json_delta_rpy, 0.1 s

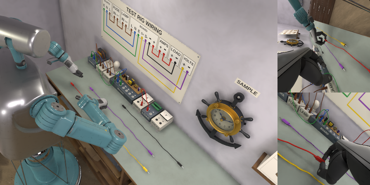R 402 -101 32, 6 6 -100, 100 1 7, 1, tips 17 35 106, 19 56 108, 6 45 65. L 413 154 136, 56 1 -83, -1 100 0, 16, tips 15 -25 125, 15 -69 126, 7 -43 74. Base. Camera -82 -793 1136, 52 44 -73, 74 -65 13

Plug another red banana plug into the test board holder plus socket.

{"right": {"position": {"x": 4.8, "y": 6.3, "z": 14.8}, "rotation": {"roll": 3.7, "pitch": 0.0, "yaw": 0.1}, "grip": 0.00}, "left": {"grip": 0.16}}
